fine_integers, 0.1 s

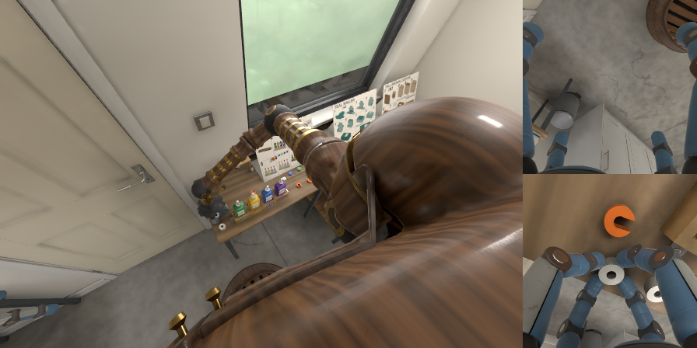R 533 -43 821, 0 0 -100, -93 36 0, 31, tips 0 -23 179, 25 0 179, 0 28 179, -24 0 180. L 366 516 1193, 0 0 -100, 0 -100 0, 195, tips 0 110 179, 110 0 179, 0 -110 179, -110 0 179. Base. Head -35 55. Camera 94 -38 1737, 47 -33 -82, -57 -82 0
53288,-4315,82063,17813,-25875,36,3103,0,-2277,17939,2514,-15,17921,40,2786,17941,-2415,-20,17966,36566,51560,119341,31391,6,-21,19540,0,10976,17883,10984,0,17878,-2,-10983,17879,-10982,0,17879,0,0,0,-6074,9631

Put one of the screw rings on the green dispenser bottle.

53290,-4320,82017,17812,-25873,36,1456,0,-1726,17787,2163,-14,17719,38,2087,17739,-1563,-21,17670,36576,51542,119347,31398,13,-11,19540,0,10976,17883,10984,0,17878,-2,-10983,17879,-10982,0,17879,8,-7,4,-6068,9632
